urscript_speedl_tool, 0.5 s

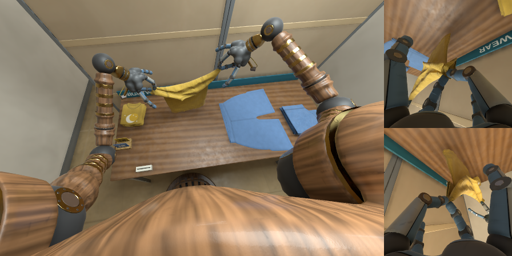R 173 520 664, -57 80 20, -81 -50 -31, 0, tips 0 -11 176, 115 0 177, 0 5 173, -116 0 177. L -247 601 571, 44 84 30, -88 47 -2, 0, tips 0 8 175, 115 0 177, 0 -11 176, -115 0 177. Base. Camera 969, 0 89 45, 100 0 0

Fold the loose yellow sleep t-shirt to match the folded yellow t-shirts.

speedl(in_tool([-0.005, 0.005, -0.007, 0.00, 0.00, 0.00]), a=5) # right
rq_move(255) # right
set_thumb([0.000, 0.000, 0.000]) # right
set_index([0.000, 0.000, 0.000]) # right
set_middle([0.000, 0.000, 0.000]) # right
set_ring([0.000, 0.000, 0.000]) # right
speedl(in_tool([-0.054, -0.032, -0.086, 0.05, -0.08, 0.07]), a=5) # left
rq_move(255) # left
set_thumb([0.000, 0.000, 0.000]) # left
set_index([0.000, 0.000, 0.000]) # left
set_middle([0.000, 0.000, 0.000]) # left
set_ring([0.000, 0.000, 0.000]) # left
set_base([0.000, 0.000, 0.000])
